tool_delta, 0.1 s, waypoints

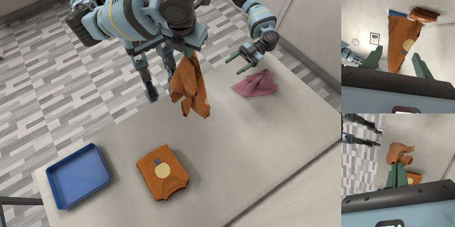R 21 469 427, 12 97 20, 86 -1 -51, 2. L 243 765 597, -84 17 -52, 53 0 -85, 70. Base. Camera 999, -6 90 43, 100 7 0

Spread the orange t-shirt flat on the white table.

R516493481505495486499 L534501516500491501500 B500500500
